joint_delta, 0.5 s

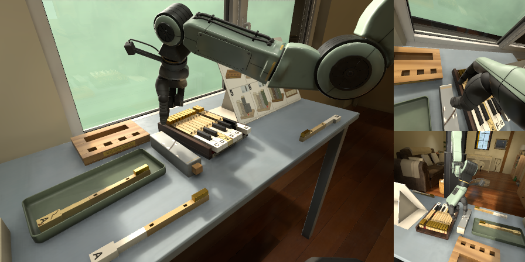R joints -12 25 84 -20 -92 67, 696 81 107, 0 26 -97, 55 -81 -21, 26, tips 19 25 149, 20 88 150, 8 52 89, -13 48 80. Torso joints 675. Base. Camera 284 521 373, 49 -73 -47, -84 -55 -3

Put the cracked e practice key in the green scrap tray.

R613489509640600221499t500500500i499499500m500500499r500500500 B500500500
